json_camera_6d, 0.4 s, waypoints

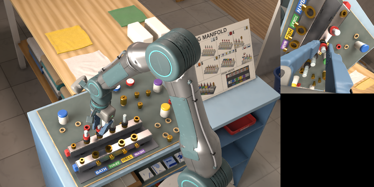R -166 126 1370, -16 63 76, -76 -57 32, 23. Base. Camera 1172, 5 -71 -70
{"arm": {"position": [-0.166, 0.126, 1.370], "rotation": [-0.632, 0.522, -0.573, -0.758, -0.570, 0.317], "gripper": 0.023}, "base": [0.000, 0.000, 0.000]}

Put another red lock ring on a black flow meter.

{"arm": {"position": [-0.167, 0.134, 1.377], "rotation": [-0.633, 0.521, -0.573, -0.757, -0.571, 0.316], "gripper": 0.016}, "base": [0.000, 0.000, 0.000]}
